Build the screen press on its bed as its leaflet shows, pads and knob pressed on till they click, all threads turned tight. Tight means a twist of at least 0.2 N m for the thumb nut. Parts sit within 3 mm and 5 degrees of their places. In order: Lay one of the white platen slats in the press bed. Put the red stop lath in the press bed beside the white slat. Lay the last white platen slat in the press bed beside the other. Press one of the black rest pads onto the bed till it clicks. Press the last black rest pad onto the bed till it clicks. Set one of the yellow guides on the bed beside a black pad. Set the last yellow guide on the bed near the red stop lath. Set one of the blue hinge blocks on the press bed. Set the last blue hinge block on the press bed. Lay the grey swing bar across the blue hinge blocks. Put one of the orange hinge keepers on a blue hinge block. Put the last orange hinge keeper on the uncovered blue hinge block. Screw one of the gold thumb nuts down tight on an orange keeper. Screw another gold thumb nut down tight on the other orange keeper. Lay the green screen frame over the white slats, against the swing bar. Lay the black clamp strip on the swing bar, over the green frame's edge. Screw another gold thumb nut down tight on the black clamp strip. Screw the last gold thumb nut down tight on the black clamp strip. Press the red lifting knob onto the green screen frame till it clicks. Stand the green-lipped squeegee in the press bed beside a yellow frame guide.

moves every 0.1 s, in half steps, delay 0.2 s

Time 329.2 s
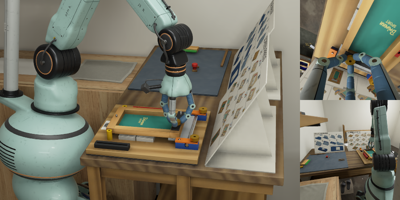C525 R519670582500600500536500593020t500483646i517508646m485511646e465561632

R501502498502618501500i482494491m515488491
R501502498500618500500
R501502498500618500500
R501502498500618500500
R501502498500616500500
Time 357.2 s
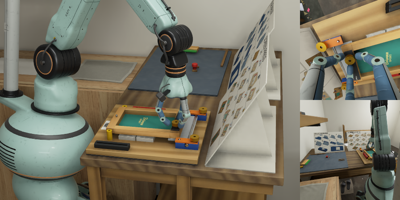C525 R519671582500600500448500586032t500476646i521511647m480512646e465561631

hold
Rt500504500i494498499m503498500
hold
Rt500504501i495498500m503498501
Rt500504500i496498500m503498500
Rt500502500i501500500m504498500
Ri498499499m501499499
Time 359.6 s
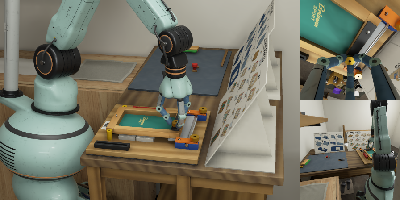C525 R519671581500600500591500458019t500482646i514509646m485510646e465562631

R499500502500612500500
R500500500500612500500m525482482
R500500500500612500500
R500500500500612500500
R502500501500610500500t500520489i476484483m522483484
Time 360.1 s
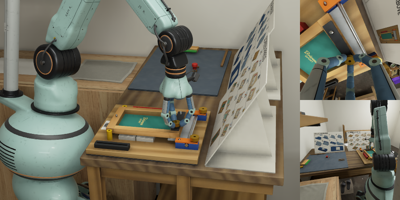C525 R519671581500600500519500402019t500482646i514509646m485510646e465562631

R502500501500610500500t500516492i481487488m517486489
R502500501500612500500t500517492i479487487m518485488
R500500500500586500500t500519490i476486484m520483485
R500500500500542500500t500522488i473485481m522480483
Rt500523487i471486480m522479482
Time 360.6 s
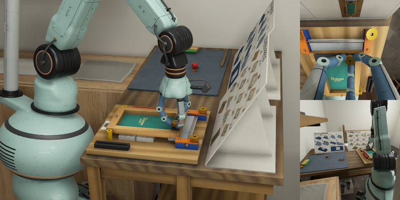C525 R519671582500600501423500436020t500482646i516507646m487511646e465562631

hold
Rm521479483
R503500500500514500500
R503500500500540500500i470487480m520478483
R500500500500542500500
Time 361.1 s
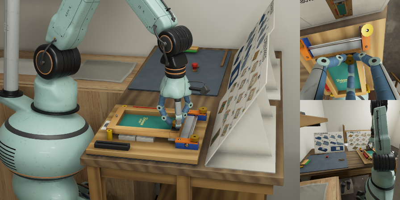C525 R519671582500600501418500443019t500482646i516507646m487511645e465562631

R500500500500524500500
hold
Rt501523487i470488480m520477482
hold
R501500498500508500500t501523487i469489480m519476483
R501500498500518500500
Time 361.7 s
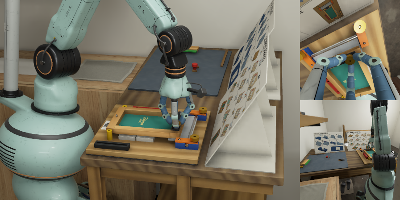C525 R519671582500600501408500460019t500482646i517507646m487511645e465562631

R501500498500520500500
hold
Rt501522488m522483484
Rt501522488m523486484
hold
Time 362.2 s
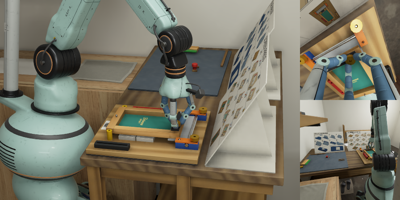C525 R519671582500600501405500469019t500483646i517507646m484503645e465562631

Rt501511494i483494491m512493493
Rt500499500i500499500m500499500
Rt500497500i501501500m498500500
Rt500496500i502502500m496501500
Rt500496500i502502500
hold
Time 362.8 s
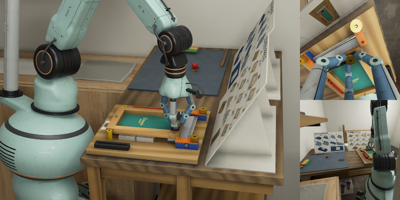C525 R519671582500600501405500469023t500480646i519508647m482505646e465562631

Rt500499500i502501500m498502500
Rt500499501i501502500m499504501
Rm499505501
Rt500499500
Rm499503501
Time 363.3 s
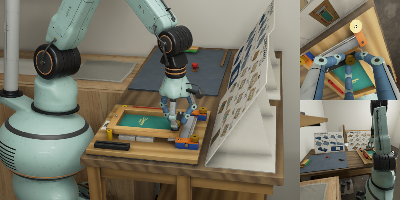C525 R519671582500600501405500470030t500477646i521511647m479508646e465562631

hold
hold
R500482503t500498501i501501500m499501500
R502464511500494500500
R507464539500478500500t500499500
R513474571500460500500
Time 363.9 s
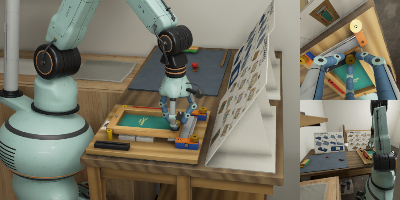C525 R519669582500600501405500469034t500475647i522512647m478512647e463560633

R518486599500444500500
R521496616500436500500
R521500618500434500500
R523502619500432500500
R522504621502430501500
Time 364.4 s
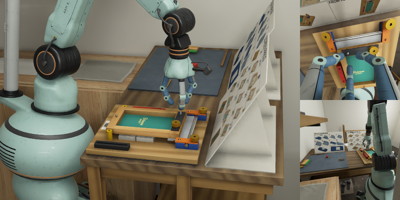C525 R523664602500600500424500434035t500475646i522512647m478512647e459558643

R522506621503430500500
R523508619503432500500
R523508622503432500500
R523508619503432500500
R523510622503430500500
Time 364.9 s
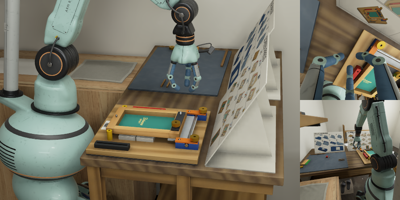C525 R529665635500600500480500402035t500475646i522512647m478512647e456557653

R523510622500432500500
R523510622500432500500
R523508619503432500500
R523508622503430500500
R523510622503430500500
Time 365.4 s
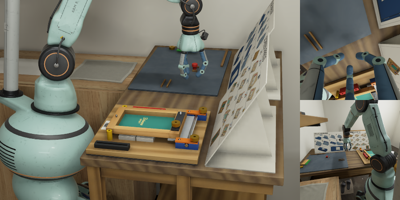C525 R536667672500600499549499413035t500475646i522512647m478512647e462561662

R523510619502432501500
R523510622502432501500
R523510622503432500500
R522510621501432498500
R521508618501434498500
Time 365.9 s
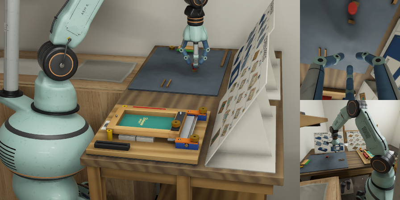C525 R541669701500600500589500455035t500475646i522512647m478512647e470568672

R520508620502432501500
R516508619502428501500
R506510619501424498500
R493510620501420498500
R479508615500416500500
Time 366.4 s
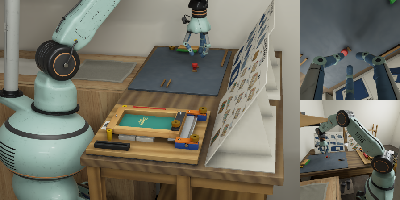C525 R547672735499600500598501520035t500475646i522512647m478512647e479583687

R466508610502414501500
R453508601503414500500
R442508596501412498500
R437506592500414500500
R433508590500414500500
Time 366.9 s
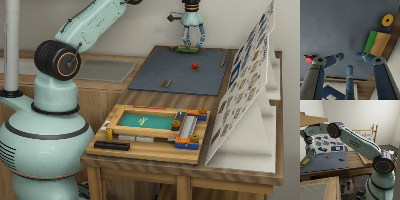C525 R540674766500600500554500584035t500475646i522512647m478512647e480600704

R440508578502424501500
R450506563502436501500
R473504537500462500500
R490502515500486500500
R498508503
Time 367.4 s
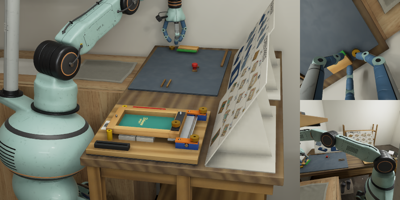C525 R523676788500600500482500598035t500475646i522512647m478512647e474613717

R500514500
hold
R501504498
hold
R500500500
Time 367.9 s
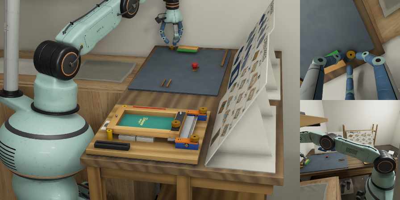C525 R522678790500600500476500597035t500475646i522512647m478512647e473616718

hold
hold
R496510499
R491520499
R493524500
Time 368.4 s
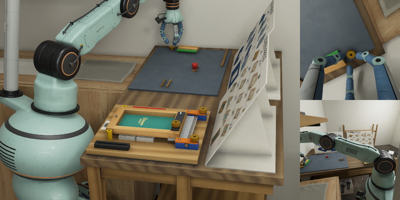C525 R522678790500600500476500597035t500475646i522512647m478512647e473615718

R497526500
R500518500
hold
hold
Rt500505500i495498500m505498500
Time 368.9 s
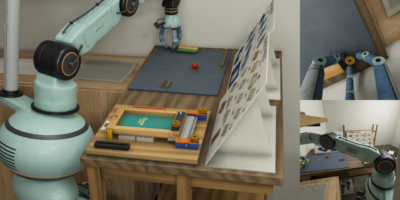C525 R521684790500600500476500597035t500475646i522512647m478512647e473614718

hold
Rt500505500i495497500m505497500
Rt500505500i495497500m505497500
Rt500505500i495497500m505497500
Rt500501500i498498499m502499499
Rt500505497i492495495m508495495
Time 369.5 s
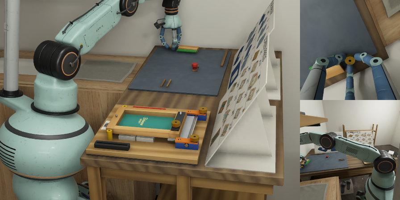C525 R521684790500600500476500597023t500481647i517510648m483510647e473614718

Rt500510494i486491491m514492491
Rt500514493i483490490m517490490
Rm516491491
R500500500t500513494m515491492
Rt500509496i489494495m510494495
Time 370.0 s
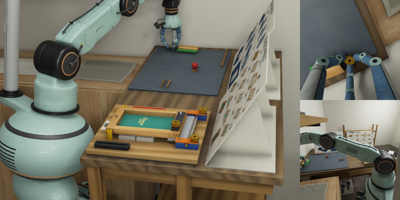C525 R521684790500600500476500597020t500481646i516509646m485509646e473614718

hold
R500498500m510493495
R500488500
R500476500
R500464500
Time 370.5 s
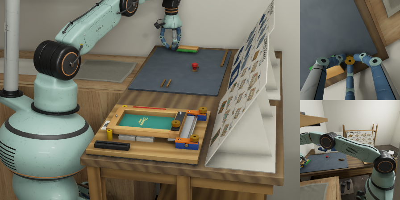C525 R521684790500600500476500597021t500481646i516509646m485509646e473614718

R500460497
R506472492
R518488478
R545494451500502500500
R568494421500504500500
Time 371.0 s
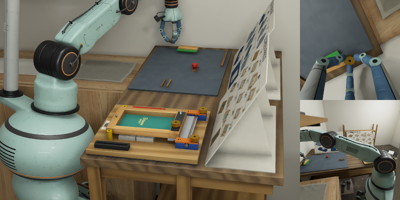C525 R522676789500600500476500597021t500481646i516509646m485509646e473611716

R579492406500504500500
R576490404500504500500i489493494
R566492400500504500500
R555492392500506500500
R538490385500506500500t500510496i489492494m511492494
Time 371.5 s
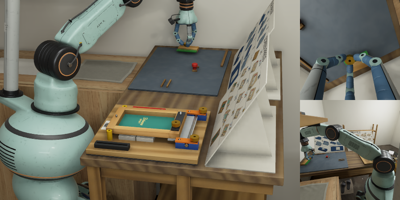C525 R540674766500600500479500598021t500481646i516509646m485509646e481598702

R521490377498506499500t500511495i487491493m512491493
R504492377497506500500t500513494i485490492m514491492
R490492380497506500500m515490492
R483492380500506500500
R479490377500506500500
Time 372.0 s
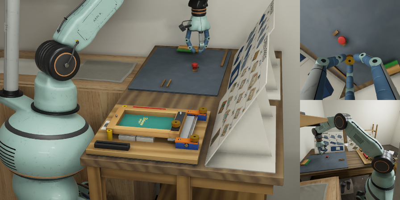C525 R547672734500600501485499599020t500481646i516509646m485508646e478580685

R478492379497506500500
R480492380497506500500
R480492380499506502500
R478492379499506502500
R478492379497506500500
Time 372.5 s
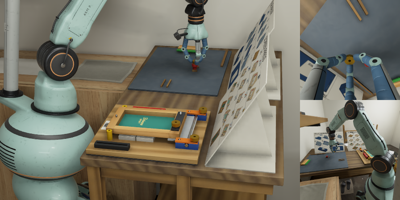C525 R542670704500600501490499600020t500481646i516509646m485508646e470568672

R478492379497506500500
R480492380499506502500
R480492380499506502500
R481492378497506500500
R481492378497506500500
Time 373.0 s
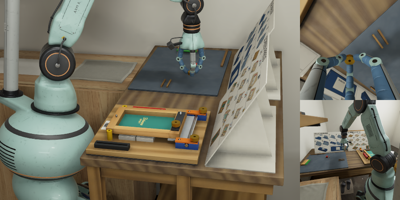C525 R535667667500600501496499600020t500481646i516509646m485508646e460559659

R481492378497506500500
R481492378497506500500
R481494378499506502500
R480496380499506502500
R482498384497506500500
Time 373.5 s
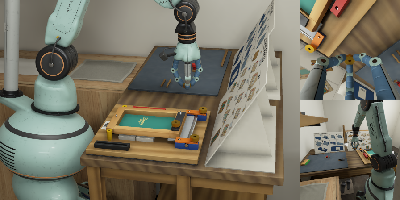C525 R530666637500600501502499600020t500481646i516509646m485508646e457557653

R485498394497506500500
R488500413
R492502435497504500500
R495508462
R498512479t500510496i491493495m509493495
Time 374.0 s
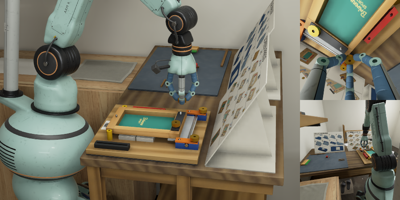C525 R524665607500600501507499600020t500481646i516509646m485508646e459558644

R499508492500500500500
hold
Ri490493495
R502500501
hold
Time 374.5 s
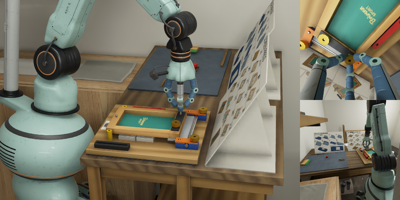C525 R523667601500600500508500600021t500481646i516509646m485508646e461558641

hold
R500504497500494500500
R498506496500486500500
R498508496500476500500
R498506499500468500500
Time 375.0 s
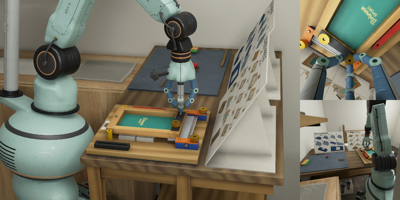C525 R523668601500600500503500600021t500481646i516509646m485508646e461559641

R500504500500458500500
R500504500500452500500
R500506500500448500500t500511495m509492495
R500506500500448500500t500513494i488492493m511491493
R500506500500454500500t500514493i486491492m513490492
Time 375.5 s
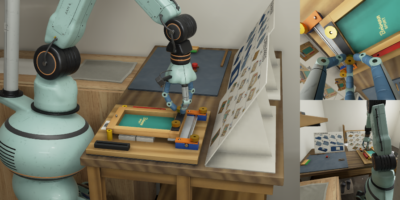C525 R523669601500600500468500595021t500481646i516509646m485508646e462559641

R500506500500462500500i485490492
R500504500500472500500m514489492
R500502500500482500500
R500502500500492500500
hold
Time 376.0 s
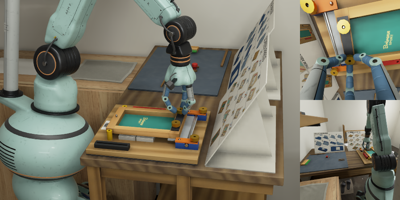C525 R523670601500600500435500576020t500482646i516509646m484508646e462559641

hold
R503502500500548500500
R503502500500598500500
R500502500500618500500
R500502500500620500500
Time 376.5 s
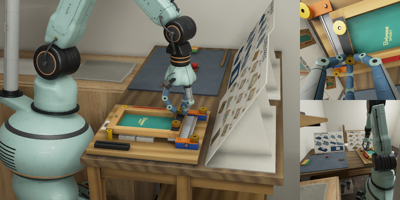C525 R523670601500600500455500589020t500482646i516509646m485508646e462559641

R500502500500618500500
R500502500500616500500
R500502500500618500500
R500502500500618500500
R498502499500618500500
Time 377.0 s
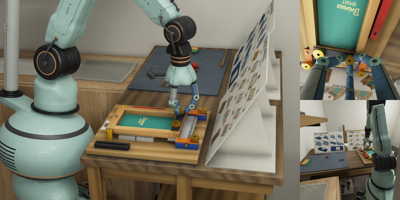C525 R523670601500600500561500579020t500481646i516509646m485508646e462559641

R498502499500618500500
R500502500501616498500
R500502500501618498500
R499502502502618501500
R499502502502618501500
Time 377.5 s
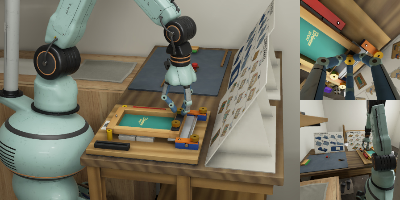C525 R523670601501600500595499470020t500481646i516509646m485508646e462559641

R499502502500618500500
R500502500500618500500
R500502500500616500500
R499502502500620500500
R500502503500620500500
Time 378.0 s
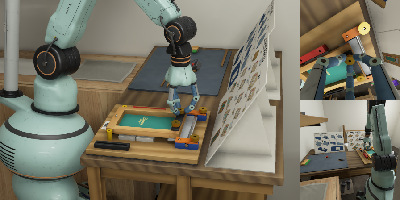C525 R523670601500600500515500401020t500481646i516509646m485508646e463559640

R502502501500618500500
R502502501498616499500
R502502501498618499500
R502502501501618498500
R502502501501620498500
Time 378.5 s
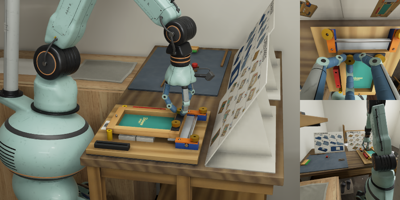C525 R523670601500600500418500443020t500482646i516509646m485509646e462559641

R502502501500618500500
R503502500500610500500
R501502498500568500500
R501502498500524500500
hold
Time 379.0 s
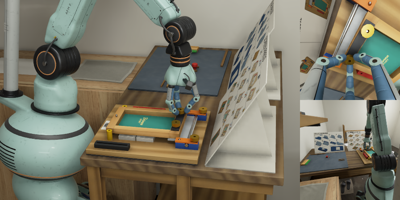C525 R523670601500600500405500532020t500482646i516509646m485509646e462559640

hold
R501502498500488500500t500510496i489492495m510491494
R501502498500472500500t500503498i496497498m504497498
R501502498498438499500t500499500i501500500m499501500
R502502501498402499500t500497500i503501500m498502500
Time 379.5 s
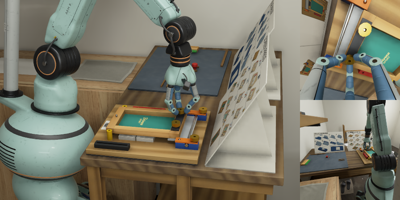C525 R523670601500600501405500531021t500481646i516509647m484508646e462559640

R502502501500384500500t500496500i504501500m497502500
R500500500500382500500m498502500
R500498500500384500500t500499500
R500498500500384500500i502501500m498502500
R500500500500384500500i501501500
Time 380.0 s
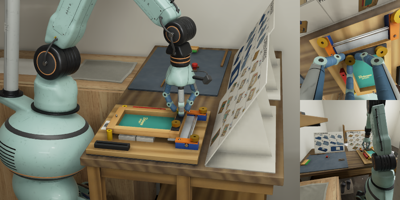C525 R523670601500600500426500433029t500477646i520511647m481511647e462559641

R500500500500384500500t500499501
R499500502500384500500
R500500500500386500500
R500500500500384500500
R500500500500382500500
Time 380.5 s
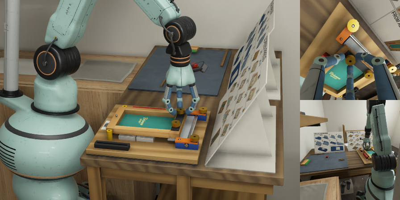C525 R523670601500600500525500403032t500476647i521512647m479512647e462559641

R500500500500384500500
R500500500500384500500
R500500500500384500500
R500500500499384502500
R500500500499384502500
